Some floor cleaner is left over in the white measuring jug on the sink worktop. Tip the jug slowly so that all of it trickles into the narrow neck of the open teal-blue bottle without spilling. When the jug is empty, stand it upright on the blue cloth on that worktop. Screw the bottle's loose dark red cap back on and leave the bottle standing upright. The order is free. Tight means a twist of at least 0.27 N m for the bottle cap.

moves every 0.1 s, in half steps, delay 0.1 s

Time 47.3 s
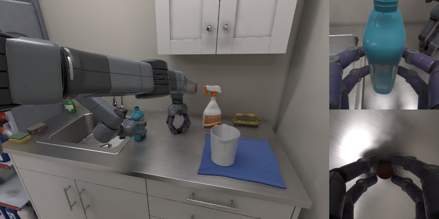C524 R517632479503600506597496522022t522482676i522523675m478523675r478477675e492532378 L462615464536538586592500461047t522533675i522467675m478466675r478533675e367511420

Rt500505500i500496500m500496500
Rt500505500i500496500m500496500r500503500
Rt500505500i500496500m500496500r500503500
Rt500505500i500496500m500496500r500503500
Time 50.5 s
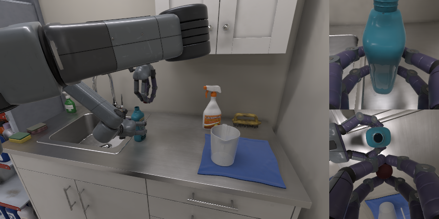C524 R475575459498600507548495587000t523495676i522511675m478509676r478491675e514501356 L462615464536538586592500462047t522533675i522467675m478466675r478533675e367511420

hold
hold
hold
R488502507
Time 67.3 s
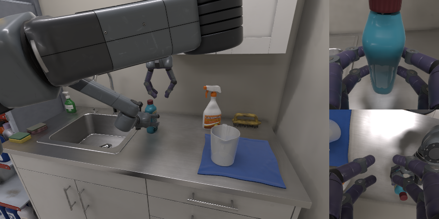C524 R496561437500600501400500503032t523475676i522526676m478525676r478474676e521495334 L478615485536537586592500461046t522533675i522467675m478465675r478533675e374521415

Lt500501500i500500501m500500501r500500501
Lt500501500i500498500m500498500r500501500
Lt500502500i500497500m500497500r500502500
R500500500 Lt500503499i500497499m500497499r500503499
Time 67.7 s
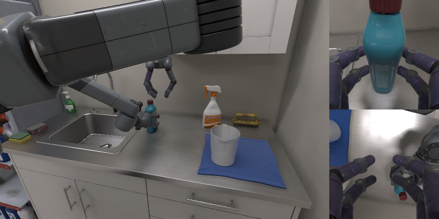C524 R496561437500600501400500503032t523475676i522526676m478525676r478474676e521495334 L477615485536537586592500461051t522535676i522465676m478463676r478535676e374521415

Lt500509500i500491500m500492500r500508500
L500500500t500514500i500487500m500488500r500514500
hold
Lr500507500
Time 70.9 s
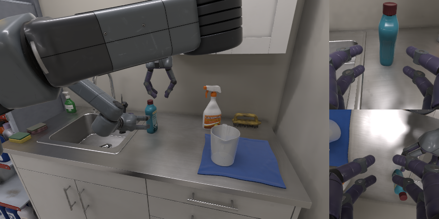C524 R496561437500600501400500503032t523475676i522526676m478525676r478474676e521496334 L464605461536537586592500461081t522550675i522450676m478450676r478549676e367505420

hold
hold
hold
hold
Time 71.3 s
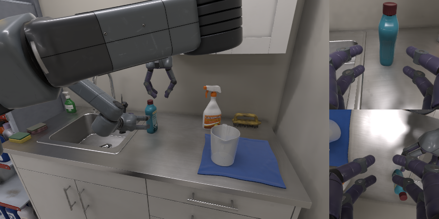C524 R496561437500600501400500503032t523475676i522526676m478525676r478474676e521496334 L464605461536537586592500461081t522550675i522450676m478450676r478549676e367505420

done
